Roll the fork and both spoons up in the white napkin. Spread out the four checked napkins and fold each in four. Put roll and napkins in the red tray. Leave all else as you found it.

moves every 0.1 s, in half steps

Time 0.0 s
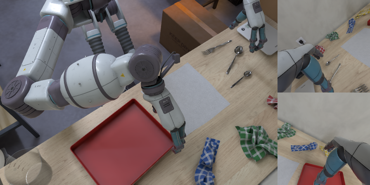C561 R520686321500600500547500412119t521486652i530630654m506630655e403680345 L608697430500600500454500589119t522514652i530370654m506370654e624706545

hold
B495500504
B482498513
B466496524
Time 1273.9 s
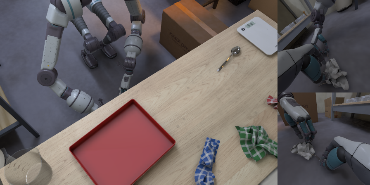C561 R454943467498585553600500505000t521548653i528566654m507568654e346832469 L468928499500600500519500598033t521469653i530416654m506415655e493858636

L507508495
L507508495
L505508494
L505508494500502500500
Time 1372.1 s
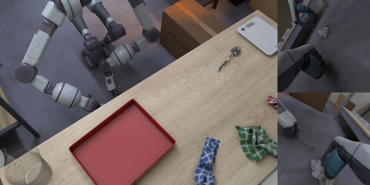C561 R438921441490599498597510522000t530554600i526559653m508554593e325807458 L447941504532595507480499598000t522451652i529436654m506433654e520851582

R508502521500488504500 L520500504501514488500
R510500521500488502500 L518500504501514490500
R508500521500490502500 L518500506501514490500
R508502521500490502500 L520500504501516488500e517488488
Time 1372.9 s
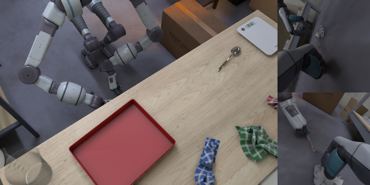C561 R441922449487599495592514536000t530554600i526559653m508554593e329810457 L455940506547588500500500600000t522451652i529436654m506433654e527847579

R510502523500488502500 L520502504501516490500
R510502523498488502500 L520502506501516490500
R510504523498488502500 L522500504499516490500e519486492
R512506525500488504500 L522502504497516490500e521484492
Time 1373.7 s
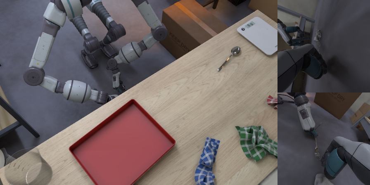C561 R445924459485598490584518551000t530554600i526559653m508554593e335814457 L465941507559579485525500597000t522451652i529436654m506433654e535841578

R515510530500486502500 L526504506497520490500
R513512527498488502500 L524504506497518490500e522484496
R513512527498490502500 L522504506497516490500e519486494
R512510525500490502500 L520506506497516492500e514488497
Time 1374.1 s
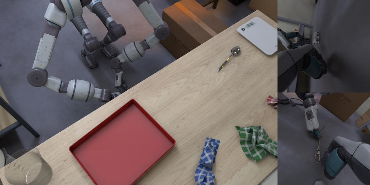C561 R449927466485598488578520559000t530554600i526559653m508554593e339818457 L470942508563573473539500592000t522451652i529436654m506433654e539838578

R510508521500490502500 L518506506497514494500e514488501
R508508517500492502500 L514504503497510494500
R507506513 L510502503498508496500t506474488i500521490
R503504506500498500500
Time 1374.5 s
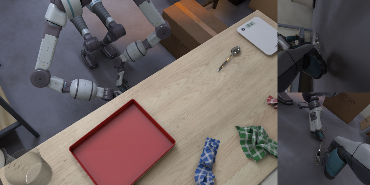C561 R451928470484598487575520563000t530554600i526559653m508554593e342819458 L473943508564570467546500589000t522451652i529436654m506433654e542836578

L502500500
hold
hold
R500506502
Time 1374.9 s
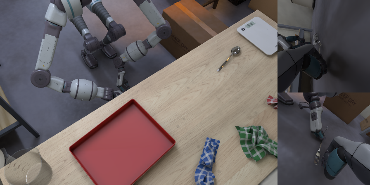C561 R451928470484598487574520564000t530554600i526559653m508554593e342820458 L474943508563570466547500588000t522451652i530436654m507433654e542836578

R500514504500498500500
R501520506
R501524508 L500502500
R501530508500498500500 L500502500498500500500
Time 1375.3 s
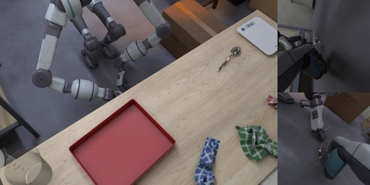C561 R451932471485598487574520564000t530554600i526559653m508554593e344821459 L474943508563570466547500588000t522451652i530436654m507433654e542836578

R501532508e514510503 L500502500
R501528508498498500500
R501524506498498500500
R501522508500498500500 L500502500
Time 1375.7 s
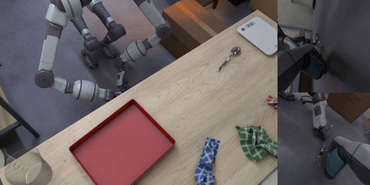C561 R451938473485598486573521565000t530554600i526559653m508554593e346824460 L474943508563569466547500588000t522451652i530436654m507433654e542836578

R502516504500498500500
R500508502
hold
hold
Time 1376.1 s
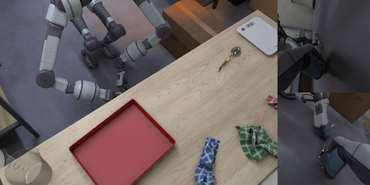C561 R451941473485598486572521566000t530554600i526559653m508554593e347825461 L474943508563569466547500588000t522451652i530436654m507433654e541836578

R500500500
R500502500
R500504500
R500508500
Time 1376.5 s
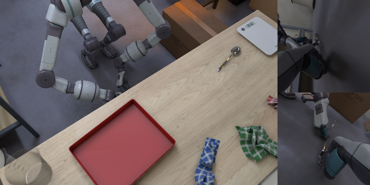C561 R451941473485598486572521566000t530554600i526559653m508554593e347825461 L474943508563569466547500588000t522451652i530436654m507433654e541836578

R500510500
R500512500
R500512500
R500512500
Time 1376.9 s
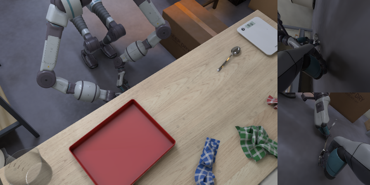C561 R451943473485598486572521566000t530554600i526559653m508554593e348826461 L474943508563569466547500588000t522451652i530436654m507433654e541836578

R502510502
R500510502i500502501 Lt505475490m500511494
R500508500
R498506498
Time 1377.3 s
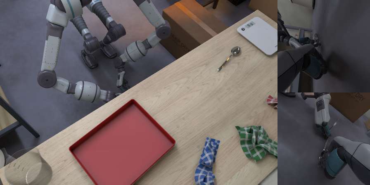C561 R452945473485598486572521566000t530554600i526559653m508554593e349827462 L474943508564569466547500588000t522451652i530436654m506433654e541836578

R500500500i499501500
R498500500
hold
Ri500502501
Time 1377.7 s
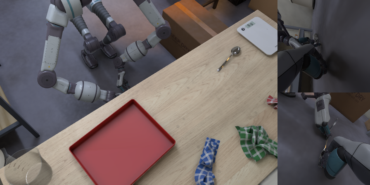C561 R451945473485598486572521566000t530554600i526559653m508554593e349827462 L474943508564569466547500588000t522451652i530436654m506433654e541836578

hold
hold
Ri500501500
Ri499500500
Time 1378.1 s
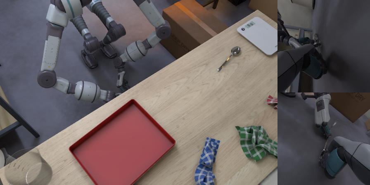C561 R451945473485598486572521566000t530554600i526560654m508554593e349827462 L474943508564569466547500588000t522451652i530436654m506433654e541836578

R498504500i499501500
R498506500
R500506500i499500500
R500506500i499501500
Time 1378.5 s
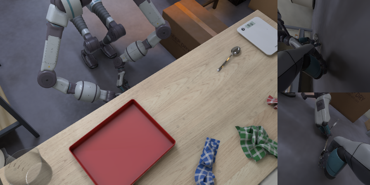C561 R451945473485598486572521566000t530554600i526559653m508554593e349827462 L474943508563569466547500588000t522451652i530436654m506433654e541836578

hold
R498506498
Ri499503501
hold
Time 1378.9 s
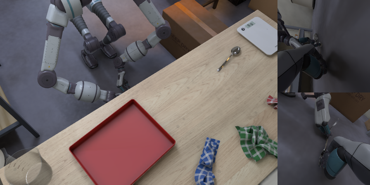C561 R452945473485598486572521566000t530554600i526558653m508554593e349827462 L474943508563569466547500588000t522451652i530436654m506433654e541836578

hold
hold
R498508500
R498510500
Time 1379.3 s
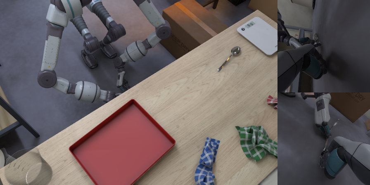C561 R452945473485598486572521566000t530554600i526559653m508554593e349827462 L474943508563569466547500588000t522451652i530436654m506433654e541836578

hold
R496512498i499504501
Lt506475489m501512493
Ri499505502
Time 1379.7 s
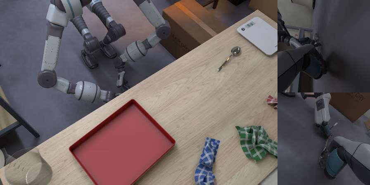C561 R452945473485598486572521566000t530554600i526558653m508554593e349827462 L474943508563570466547500588000t522451652i530436654m506433654e542836578

Ri499506502
hold
hold
R496512500
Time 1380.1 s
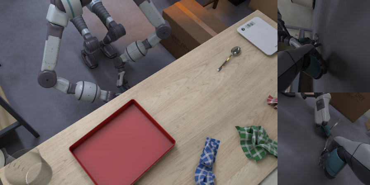C561 R452945473485598486572521566000t530554600i526558653m508554593e349827462 L474943508563570466547500588000t522451652i530436654m505433654e542836578

R496514500i499507502
R496516500
R496516500i498508503
Ri498509503
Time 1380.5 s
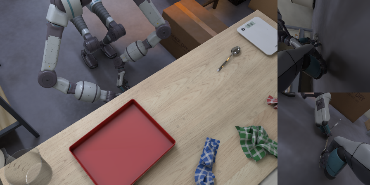C561 R452945473485598486572521566000t530554600i526557653m508554593e349827462 L474943508563570466547500588000t522451652i530436654m505433654e542836578

Ri498510503
hold
hold
Ri498511503
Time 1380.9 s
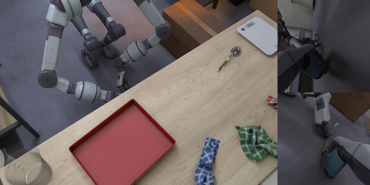C561 R452945473485598486572521566000t530554600i526557653m508554593e349827462 L474943508563570466547500588000t522451652i530436654m505433654e542836578

Lt506476490m501513492
Ri498512503
Ri497514504
Ri497516505
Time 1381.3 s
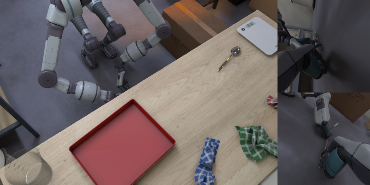C561 R452945474485598486572521566000t530555600i526558652m508554593e349827462 L474943508563570466547500588000t522451652i530436654m505433654e542836578

Ri497517505
R496518500i498511503
R496520500
R496522500
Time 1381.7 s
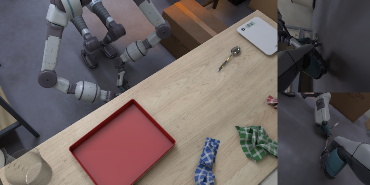C561 R452945473485598486572521566000t530554600i526557653m508554593e349827462 L474943508563570466547500588000t522451652i530436654m504433654e542836578

R496522500
hold
Ri498513503
Rt500502499
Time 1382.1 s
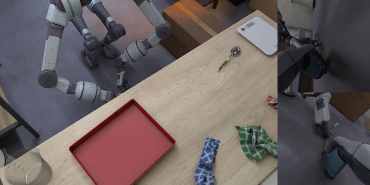C561 R452946473485598486572521566000t530553600i526557653m508554593e350827462 L474943508563570466547500588000t522451652i530436654m504433654e542836578

Ri497514504
hold
Ri497515504
R494522499i497516504
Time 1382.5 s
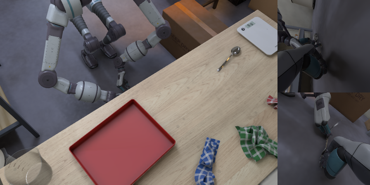C561 R452946473485598486572521566000t530554600i526556652m508554593e350828462 L474943508563570466547500588000t522451652i530436654m504433654e542836578

hold
Ri497518504
R494524501
R494526501i497518504
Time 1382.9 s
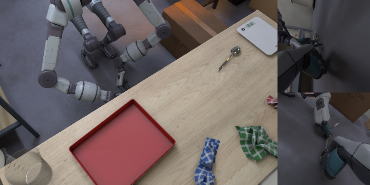C561 R452945473485598486572521566000t530554600i526557653m508554593e349827462 L474943508563570466547500588000t522451652i530436654m504433654e542836578

R494528501
Ri497519505 Lt505476490m502514491
R494530501
Ri496521505
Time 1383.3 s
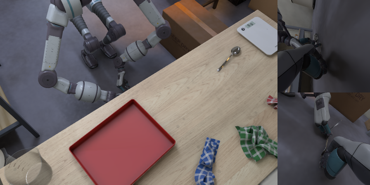C561 R452946474485598486572520566000t530554600i527556652m508554593e350828462 L474943508563570466547500588000t521451652i530436654m504433654e542836578

Ri496520505
Ri496521505
R492528499i496522505
R492528499i496524505
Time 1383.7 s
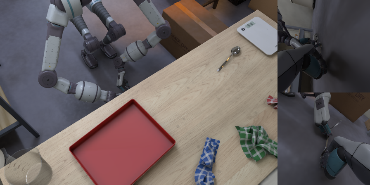C561 R452946473484598486572521566000t530554600i526556652m508554593e350828462 L474943508563570466547500588000t521451652i530436654m504433654e542836578

Ri496524505
Ri496525505
hold
Ri496526505
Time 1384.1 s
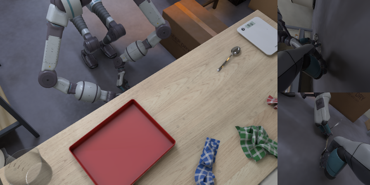C561 R452946473484598486572521566000t530554600i526557653m508554593e350828462 L474943508563570466547500588000t521451652i530436654m504433654e542836578

L502504502
R494530501i495527505 L504504504
hold
R494532501i495527505 L504502504
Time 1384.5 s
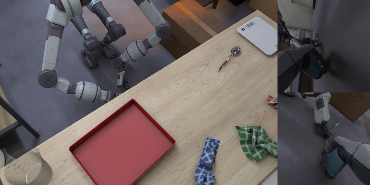C561 R452945473484598486572521566000t530554600i526557653m508554593e350828462 L474943508563570466547500588000t521451651i530436654m504432654e542836578

Ri495528505
L504504504
Ri495529505
Lt505477491m503516491
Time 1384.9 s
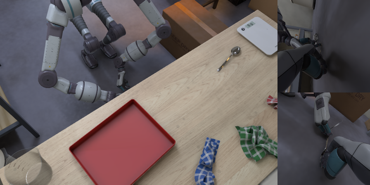C561 R452945473484598486572521566000t530554600i526558653m508554593e350828462 L474943509563570466547500588000t521450651i530436654m504432654e542836579

Ri495530505
hold
hold
Ri495531505 L506504505
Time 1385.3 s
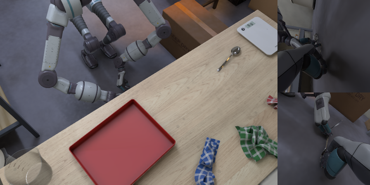C561 R452945473484598486572521566000t530554600i526558653m508554593e350828462 L474943509563570466547500588000t521450651i530436654m502433654e542836579

L505504507
L507504507
R494534501i495531505 L507504509t505478491i499522489m505516490
Ri495531505
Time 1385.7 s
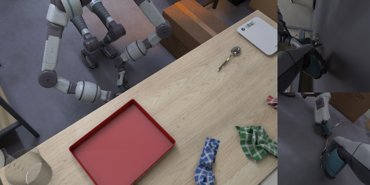C561 R452945473485598486572521566000t530554600i526558653m508554593e350828462 L474943509563570466547500588000t521450651i530435654m503432654e542836579

Ri495532505
Li500522490
hold
Lt505479492m501515491
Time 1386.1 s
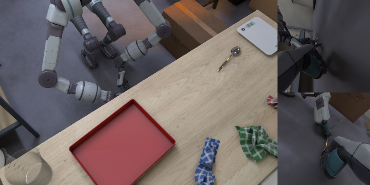C561 R452945473485598486572521566000t530554600i526559653m508554593e350828462 L474943509563570466547501588000t520449651i528434654m505430655e542836579

hold
Ri495532505
Li502522490m503518489
hold
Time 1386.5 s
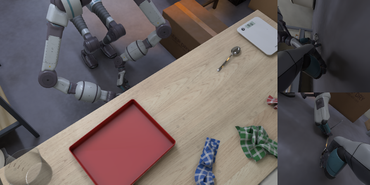C561 R452945473485598487572520566000t530554600i526559653m508554593e350828462 L474943509563569466547500588000t519449651i527434654m504431655e542836579

hold
L505504507i499523489m504518489
Ri495532505 L507504507
L507506509
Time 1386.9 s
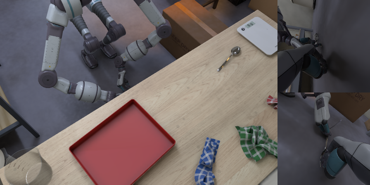C561 R452945473485598486572520566000t530554600i526559654m508554593e350828462 L475943509563569466547501588000t524449652i533434655m510433653e543836580

L507506511t501480491m497512493
hold
Lt500480492i495525487
Lm500516490
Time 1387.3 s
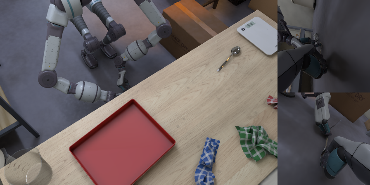C561 R452945473485598487572520566000t530555600i526560654m508554593e350828462 L475943510563570465547501588000t523449651i532434655m507431654e543836580

hold
Lt504481492i498524488
R490536499 Lm498514492
Ri495531505
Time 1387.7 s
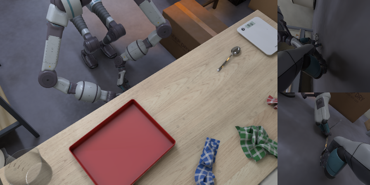C561 R453945473485598487572520566000t530555600i526560654m508554593e350828462 L475943510563569465548501588000t521448651i530433655m507431654e543836580

hold
L507506507i500524489m502518490
Ri494533504 L507506509
Ri494534504 L509506509
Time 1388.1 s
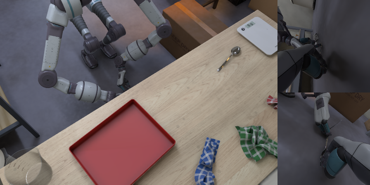C561 R453945473485598487572520566000t530555600i526561654m508554593e350828462 L475943510563569465548501588000t521448651i530433655m507431654e543836580

Ri494533504 L509506511t505482493i498526487
Ri495529504 L509506511
Ri495528504
Ri495527504
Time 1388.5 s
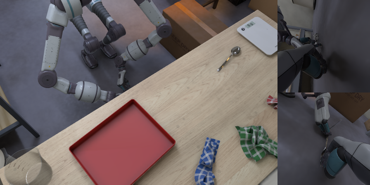C561 R452945473485598487572520566000t530555600i525563655m508554593e349827462 L475943510563570465547501588000t522448651i531433655m507431654e543836580

Ri495526504
hold
R490538499i496526504
Ri495527504
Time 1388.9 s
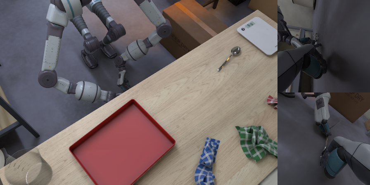C561 R453945474485598487572520566000t530555600i526561654m508554593e350828462 L475943510563570465547501588000t522448651i531433655m507431654e543836581

Ri495526504
Ri496525504
Ri496524504
L507506511
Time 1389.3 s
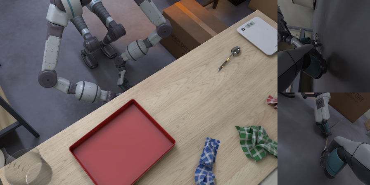C561 R453945474485598487572520566000t530555600i525561654m508554593e350828462 L475943510563570465547501588000t522448651i531433655m507431654e543836581

Ri496523504 L509506511t505483494
L511506513
hold
Ri496522504 L511508513t503476489i498523490m499511495
